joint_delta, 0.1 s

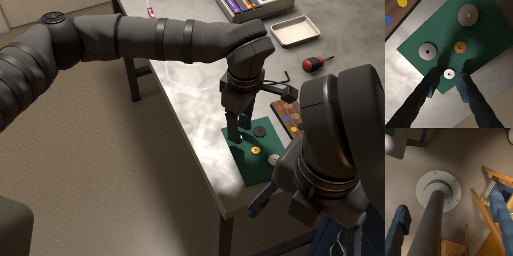R joints 106 37 -81 118 -113 124 -150, 400 -115 276, 0 0 -100, 19 -98 0, 124. L joints 76 32 -81 83 -137 110 -59, 596 177 36, 0 0 -100, -96 -28 0, 27. Camera 140 -214 847, 38 46 -80, 75 -67 -3

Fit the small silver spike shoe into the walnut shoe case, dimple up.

L487499511499487502569500
